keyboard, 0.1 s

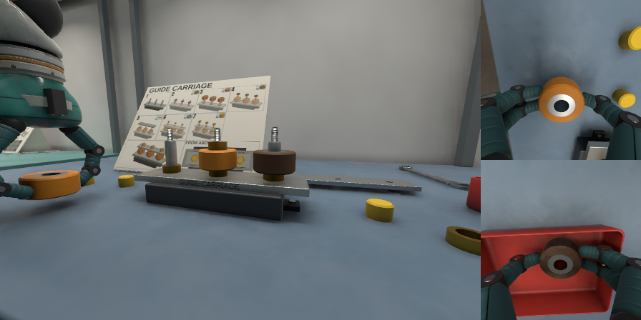R 432 75 171, 2 100 2, 98 -2 -18, 53, tips 0 -37 136, 12 32 131, -12 35 134. L -267 75 236, 0 100 1, 26 -1 97, 50, tips 0 35 136, 12 -32 132, -12 -32 133. Base. Camera 102, 0 14 99, 100 0 0

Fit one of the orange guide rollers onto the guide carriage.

R> a1 r5 z6 thumb 0 -3 3 index 0 2 2 middle 0 -1 1 L> d12 r17 w5 x15
